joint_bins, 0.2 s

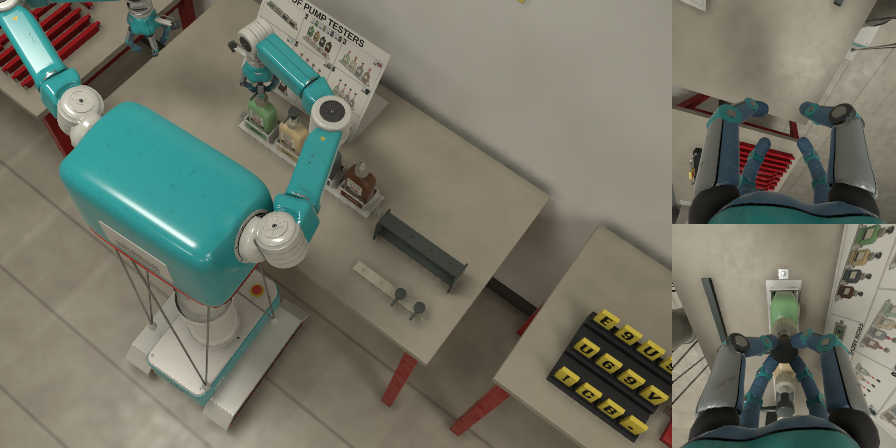R joints 92 8 -69 68 87 -92 127, 442 80 204, 1 1 -100, 64 -77 0, 22, tips 0 -18 122, 19 0 122, 0 18 122, -17 0 123. L joints 85 94 -73 125 -73 88 -70, 352 362 278, -1 1 -100, -49 -87 0, 50, tips 0 31 123, 31 0 123, 0 -32 123, -32 0 123. Torso joints 475. Base. Camera -433 -655 1796, 37 20 -91, 55 -83 4

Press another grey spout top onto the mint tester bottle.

128 128 128 128 128 128 128 19 128 115 135 148 128 139 128 148 139 107 128 141 128 128 128 128 128 128 128 101 128 128 128 128 128 128 128 128 128 128 128 128 128 128 128 128
